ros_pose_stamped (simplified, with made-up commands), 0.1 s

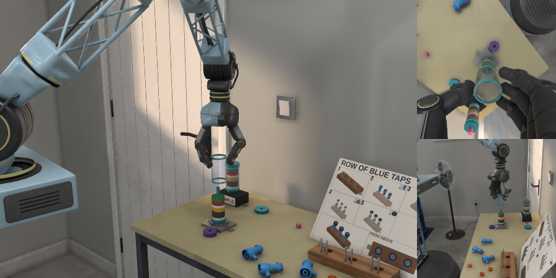R 694 40 951, -1 1 -100, -76 65 2, 44, tips 0 -33 175, 30 30 178, 0 35 178, -30 30 177. Camera -224 -1079 1387, 60 76 -25, 78 -62 -2
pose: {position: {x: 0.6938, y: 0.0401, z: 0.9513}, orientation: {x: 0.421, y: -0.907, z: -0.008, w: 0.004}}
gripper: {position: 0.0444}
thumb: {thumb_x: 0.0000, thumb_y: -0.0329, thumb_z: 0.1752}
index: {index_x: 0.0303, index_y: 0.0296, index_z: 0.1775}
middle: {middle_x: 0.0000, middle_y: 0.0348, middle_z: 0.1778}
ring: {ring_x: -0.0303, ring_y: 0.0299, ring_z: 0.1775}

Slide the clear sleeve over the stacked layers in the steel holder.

pose: {position: {x: 0.6903, y: 0.0427, z: 0.9457}, orientation: {x: 0.420, y: -0.908, z: -0.012, w: 0.007}}
gripper: {position: 0.0295}
thumb: {thumb_x: 0.0000, thumb_y: -0.0298, thumb_z: 0.1743}
index: {index_x: 0.0303, index_y: 0.0294, index_z: 0.1775}
middle: {middle_x: 0.0000, middle_y: 0.0288, middle_z: 0.1768}
ring: {ring_x: -0.0303, ring_y: 0.0304, ring_z: 0.1772}
